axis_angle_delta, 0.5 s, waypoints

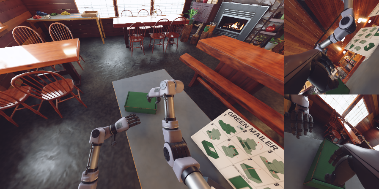R 647 -76 944, 9 -2 -100, 34 94 1, 32, tips 15 24 124, 23 70 125, 5 70 125, -13 71 122, -33 71 109. L 502 39 894, 46 -78 -43, 4 50 -86, 32, tips 15 -23 124, 23 -70 125, 5 -71 125, -13 -71 122, -33 -72 110. Base. Head 1 50. Camera 237 1 1510, 64 1 -77, 1 -100 0

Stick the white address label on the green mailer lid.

right position: 0.0 0.0 0.0; rotation: -0.78 0.30 0.54 0.3; thumb: 0.0 0.0 0.0; index: 0.0 0.0 0.0; middle: 0.0 0.0 0.0; ring: 0.0 0.1 0.0; little: 0.0 0.0 0.0
left position: 0.0 0.0 0.0; gripper: 3.2; thumb: 0.0 0.0 0.0; index: 0.0 0.0 0.0; middle: 0.0 -0.1 0.0; ring: 0.0 0.0 0.0; little: 0.0 0.0 0.0
base: -1.9 -0.9 -0.8
